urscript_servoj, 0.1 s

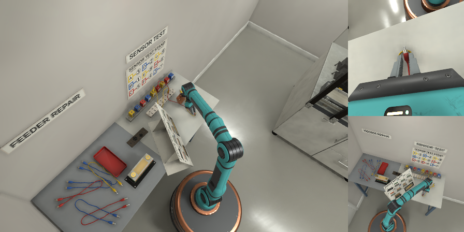R joints 29 10 96 -13 99 -28, 558 -339 26, -48 1 -88, 1 100 1, 17. Camera 302 538 1339, 22 -48 -85, -77 -62 15
servoj([0.5138, 0.1826, 1.6742, -0.2352, 1.7288, -0.4931])
rq_move(214)

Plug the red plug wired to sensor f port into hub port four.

servoj([0.5201, 0.1819, 1.6871, -0.2374, 1.7153, -0.4963])
